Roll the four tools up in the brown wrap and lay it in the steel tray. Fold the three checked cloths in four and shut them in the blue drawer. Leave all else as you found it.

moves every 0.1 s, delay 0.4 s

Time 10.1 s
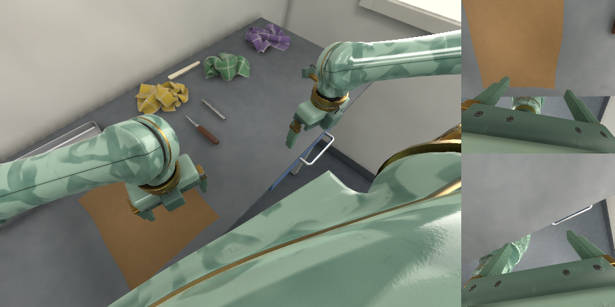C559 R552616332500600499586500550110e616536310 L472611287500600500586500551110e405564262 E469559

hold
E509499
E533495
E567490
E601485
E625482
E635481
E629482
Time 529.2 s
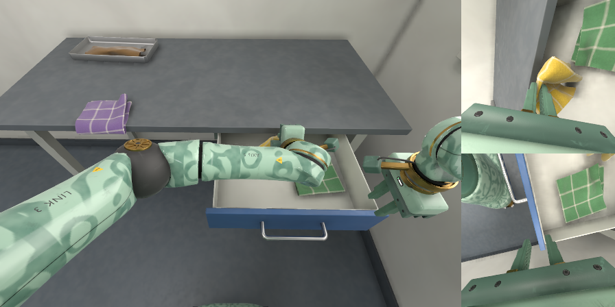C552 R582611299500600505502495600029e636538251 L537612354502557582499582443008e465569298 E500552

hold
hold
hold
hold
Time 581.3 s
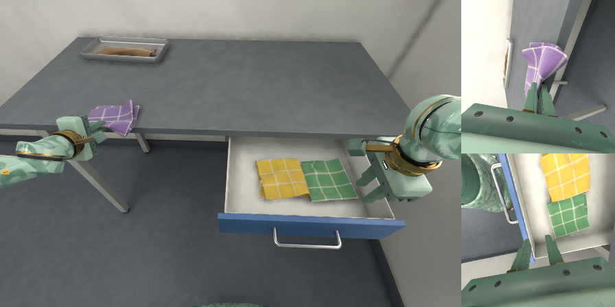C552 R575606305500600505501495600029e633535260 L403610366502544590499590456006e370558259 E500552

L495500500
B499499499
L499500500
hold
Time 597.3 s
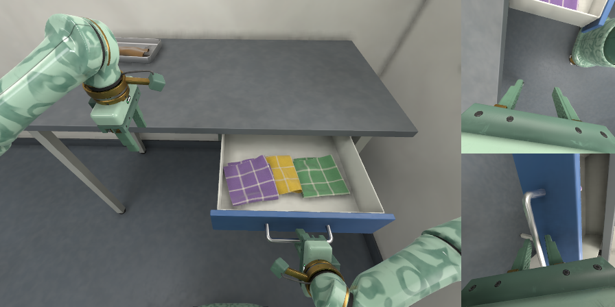C552 R544640291502570572502428570028e608580276 L446591335500600508499508400060e393562289 E500552

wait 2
R500500501
R500500504
R500500507
R500500510
R500500513
R500500516
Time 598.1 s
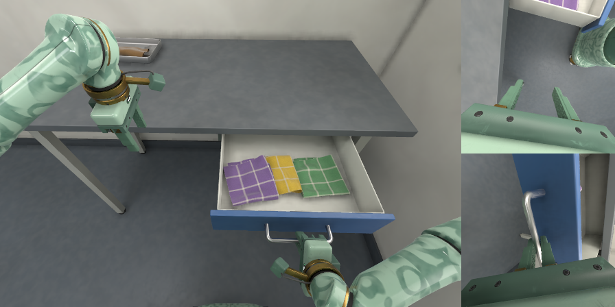C552 R544640291502570572502428570012e608580276 L446591335500600508499508400060e393562289 E500552

R500499520e498488511
R500499522e498487512
R500499525501500500500e498487511
R500499526e498487510
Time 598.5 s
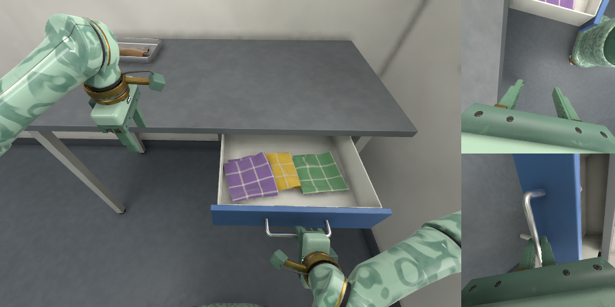C552 R544640295502570572502428570012e608578278 L446591335500600508499508400060e393562289 E500552

R500499527e498487510
R500499527e498487510
R500499528
R500499528
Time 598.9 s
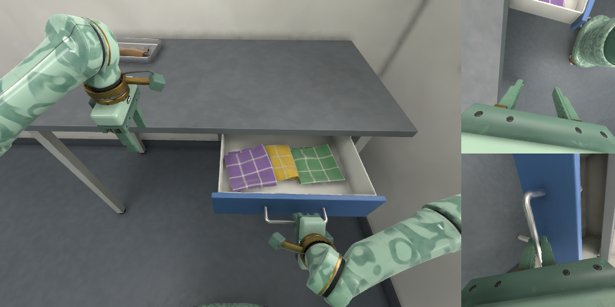C552 R545640304502570572502428570012e608572282 L446591335500600508499508400060e393562289 E500552

R500499528
R500499528
R500498528e495489509
R500498528e494489509
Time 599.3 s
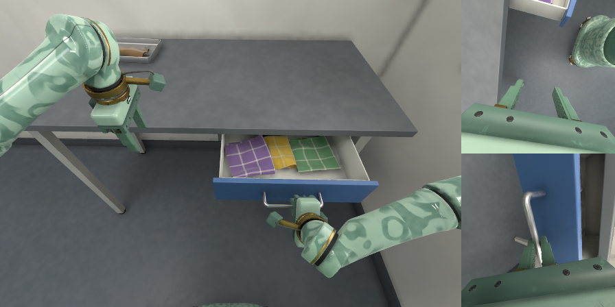C552 R545640316502570572501428570012e607567287 L446591335500600508499508400060e393562289 E500552

R500498528e494490508
R500498527e494492507
R500498526e494493507
R500498526
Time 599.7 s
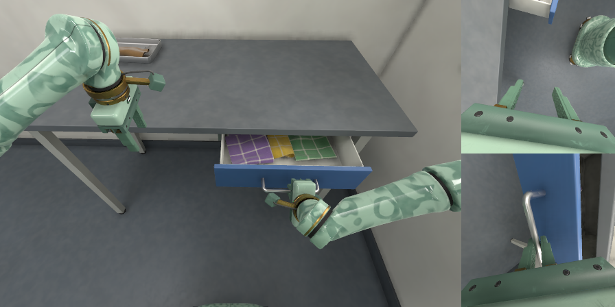C552 R545640327502570572501428570012e605562290 L446591335500600508499508400060e393562289 E500552

R500498525
R500498524
R500498522
R500498520
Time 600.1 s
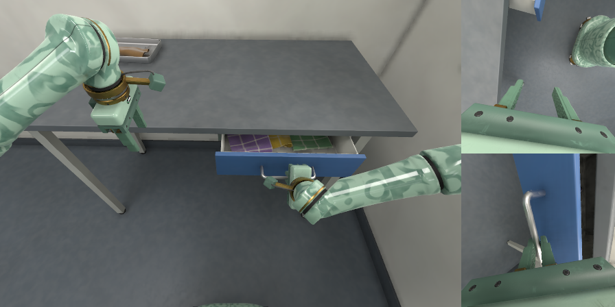C552 R546640339502570572501428570012e603558293 L446591335500600508499508400060e393562289 E500552

R500498518
R500498516e493495505
R500498513
R499498510
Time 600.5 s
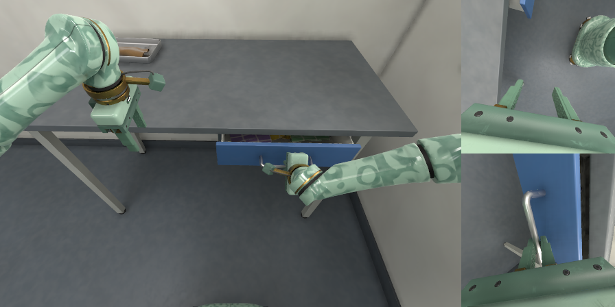C552 R546641348502570572501428570012e600557295 L446591335500600508499508400060e393562289 E500552

R499498507
R499498505
R499498503
hold
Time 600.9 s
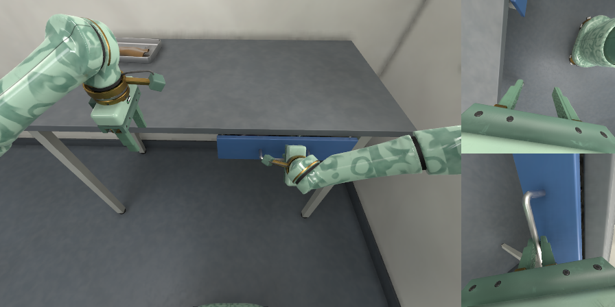C552 R546641355502570572501428570012e598555297 L446591336500600508499508400060e394562289 E500552

hold
R499498503
R499499505
R499499506
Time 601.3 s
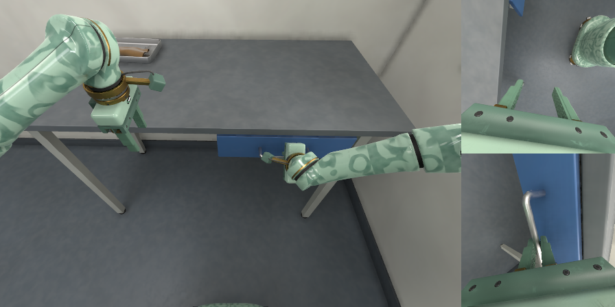C552 R546641356502570572501428570012e597555297 L446591335500600508499508400060e393562289 E500552

R499499505
R499499504
R499499504
R499499503
R499499502
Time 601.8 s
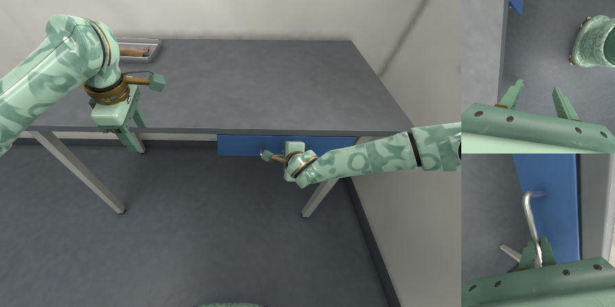C552 R546641358502570572501428570012e596555298 L446591336500600508499508400060e393562289 E500552

hold
hold
R499499503500500501524
hold
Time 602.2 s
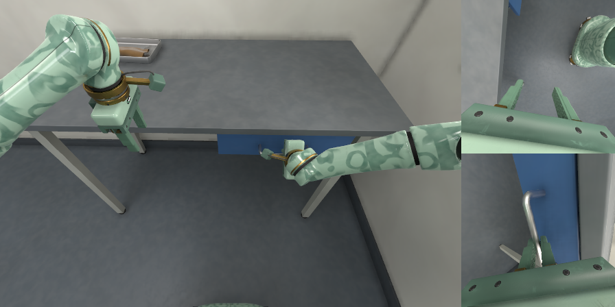C552 R546641360502570572501428570012e596555298 L446591336500600508499508400060e393563289 E500552

hold
R501500498
R501498496
R501494492
R500489487
R500482480
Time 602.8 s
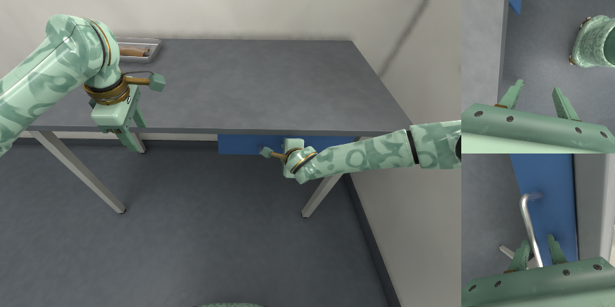C552 R546641360501570572502428570036e596555298 L446591335500600508499508400060e394563289 E500552

R502477475500500500503e515487495
R505474473e517485493
R508474474500500499516e519485490
R510473474e520486488
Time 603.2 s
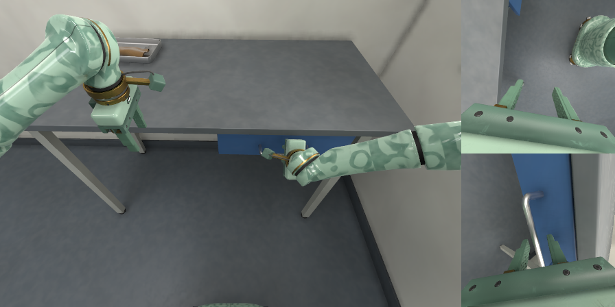C552 R546638357501570572502428570036e598554297 L446591335500600508499508400060e394563289 E500552

R511474474500501500510e520487487
R510477476e519489487
R509479480500500500508e518494485
R508482482e517499484
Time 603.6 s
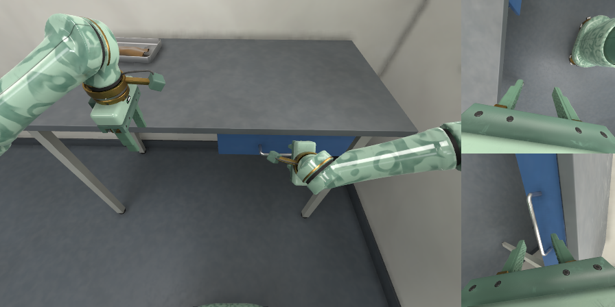C552 R548628347501570572501428570052e605548294 L446591335500600508499508400060e394562289 E500552

R506487487e513502487
R503494494
hold
R500499500
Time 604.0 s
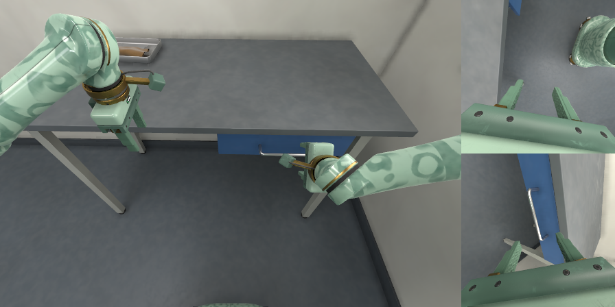C552 R552618337502570572502428570070e614543288 L446591335500600508499508400060e393562289 E500552

hold
hold
hold
hold
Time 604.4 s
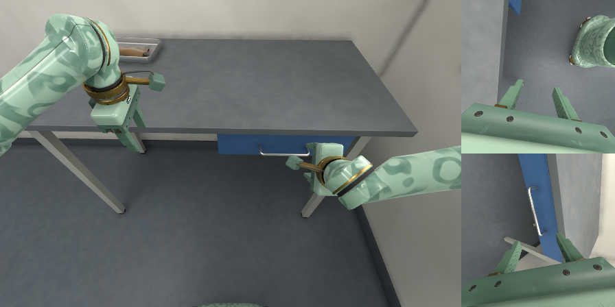C552 R553615334502570572502428570070e617544284 L446591335500600508499508400060e393562289 E500552

hold
hold
hold
hold
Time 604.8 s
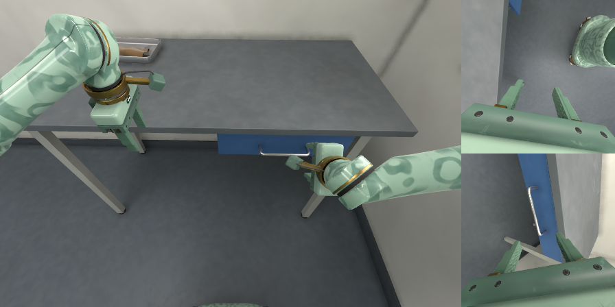C552 R553615334502570572502428570070e617544284 L446591335500600508499508400060e393562289 E500552

hold
hold
hold
hold
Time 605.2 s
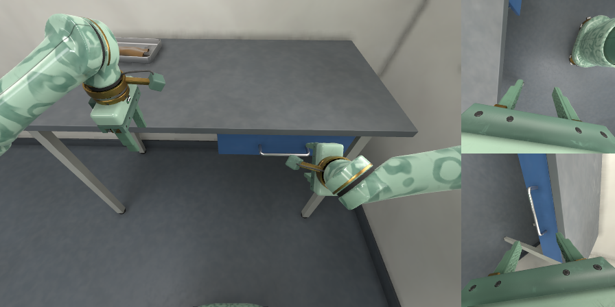C552 R553615334502570572502428570070e617544285 L446591335500600508499508400060e393562289 E500552

done
